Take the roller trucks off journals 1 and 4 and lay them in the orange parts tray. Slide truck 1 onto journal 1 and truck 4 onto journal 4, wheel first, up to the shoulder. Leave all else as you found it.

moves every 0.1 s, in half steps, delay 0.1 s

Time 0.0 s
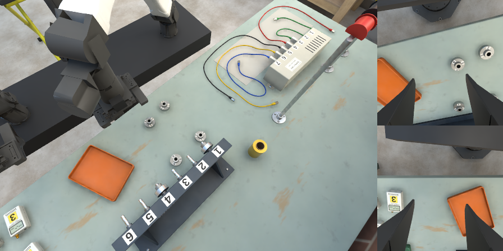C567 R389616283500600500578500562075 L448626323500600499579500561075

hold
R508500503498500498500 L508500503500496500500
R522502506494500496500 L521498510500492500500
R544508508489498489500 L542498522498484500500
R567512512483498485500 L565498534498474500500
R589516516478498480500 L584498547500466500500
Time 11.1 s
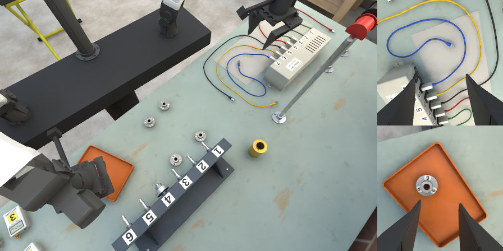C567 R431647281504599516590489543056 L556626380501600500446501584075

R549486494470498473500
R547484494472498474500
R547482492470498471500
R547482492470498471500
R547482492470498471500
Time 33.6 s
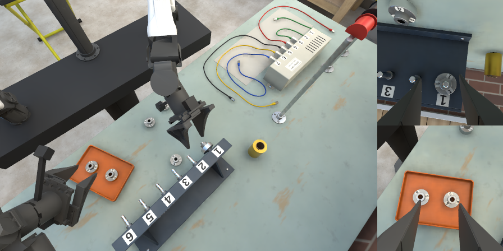C567 R430634275523585548593496464056 L501637295549554432567526569056

L414546495538486503500
L422544493536488503500
L445542491528490502500
L469536489518494502500
L489528489510496501500
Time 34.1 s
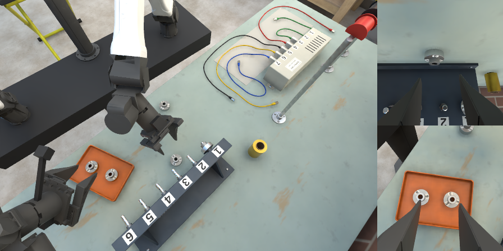C567 R430634275523585548593496464056 L483647294553572455559507580056

L503518490
hold
L500504496
hold
hold
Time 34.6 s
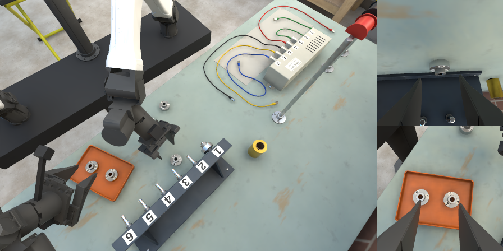C567 R430634275523585548593496464056 L482650292554574458558504581056

hold
L506510497
L511516493
L517524487
L524528482500502502500
L526530480
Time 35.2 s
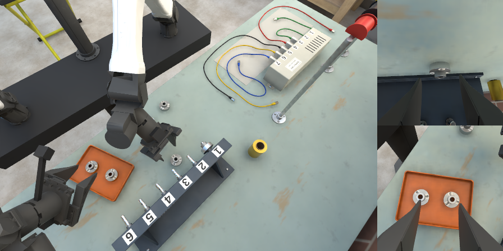C567 R430634275523585548593496464056 L483653291554574459558504581056

L524526482
L515520485
L511514489
hold
hold
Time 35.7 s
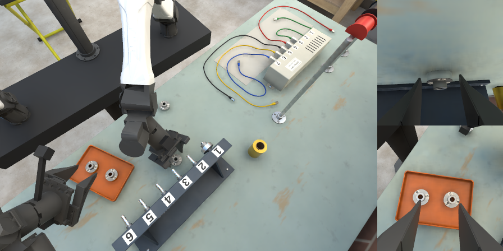C567 R430634275523585548593496464056 L488658288553574458558504581056

hold
L502502498500500500460
L502504498500500500460
L500504498500500500460
L502504498500500500490
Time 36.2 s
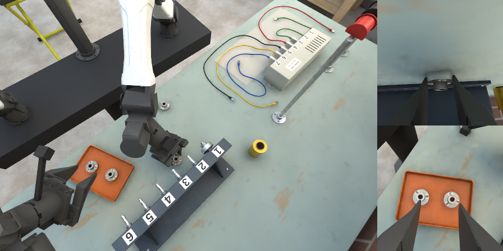C567 R430634275523585548593496464056 L488658288553574458559504581037

L506504499500498500490
L500502498500500500490
hold
hold
L504504498
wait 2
L501490494496500500500
L499476492494500499500
L496468500
L489460507496498498500
L479452508496502496500
L473446506495506492500
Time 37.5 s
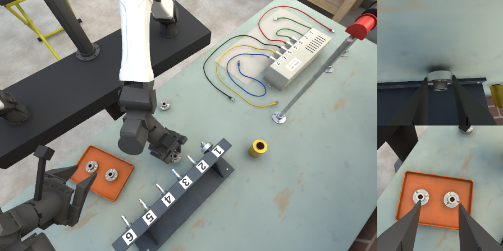C567 R430634275523585548593496464056 L486655290553574459558503581037

L476448502495512484500
L480454496498518476500
L487460491500522472500
L491464487501524468500
L495464486499526466500
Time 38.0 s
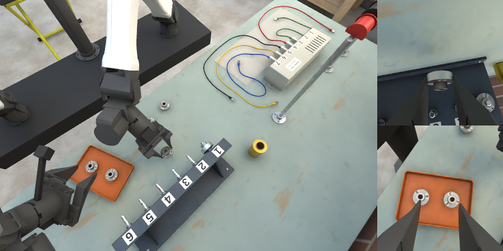C567 R430634275523585548593496464056 L481647291558566452569492572037

L493464483499526466500
L493462483499526468500
L493462483499526468500
L493464483499526466500
L493468483499524466500
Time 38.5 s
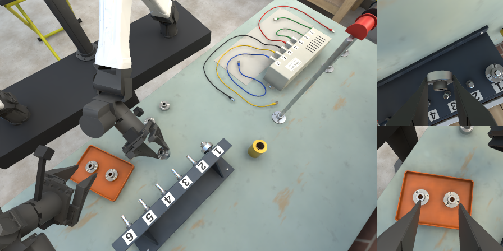C567 R430634275523585548593496464056 L479643288561552440579468553037

L493466483499524468500
L493466483499526468500
L491472483499526468500
L491476485499526468500
L491476483499526468500
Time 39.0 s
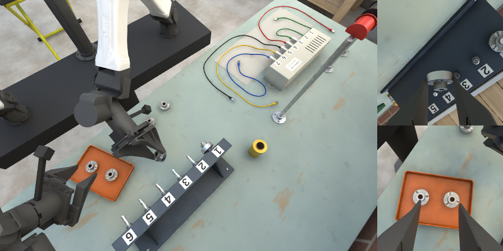C567 R430634275523585548593496464056 L477640286558538428577445532037

L491476483501526466500
L491478485501526468500
L491480485501526468500
L491480485501526468500
L491480485499526468500
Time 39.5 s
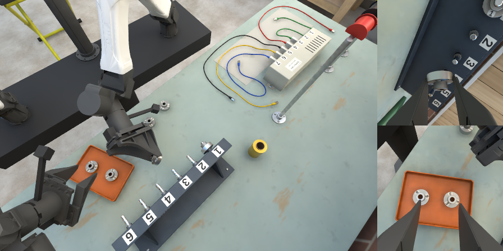C567 R430634275523585548593496464056 L475637283548526417564424513037

L491478485499526468500
L491478483499526468500
L489478483499526468500
L491480485499526468500
L495480486499526470500
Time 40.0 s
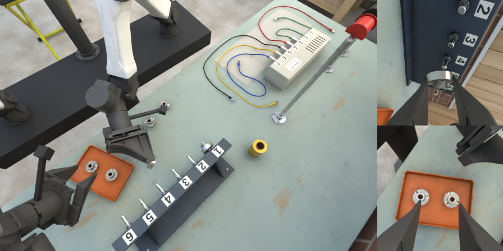C567 R430634275523585548593496464056 L473635280534518408542409497037

L495480486499526470500
L495480484499524468500
L493480483497526468500
L493482483497526468500
L495482486497526468500
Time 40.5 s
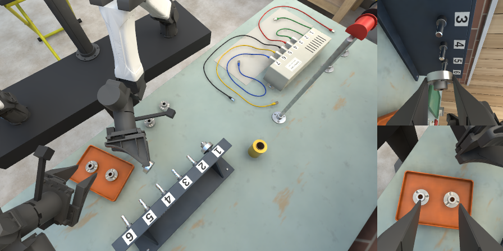C567 R430634275523585548593496464056 L471634276514515402511401487037

L495482484499524470500
L499482484496522474500
L504480480496518478500
L510480477495512484500
L514480473493506491500
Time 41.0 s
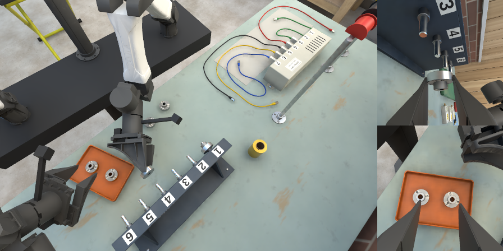C567 R430634275523585548593496464056 L471634273501516401488402484037

L518478473492504495500
L516478479
L511476485492500499500
L505476488
hold
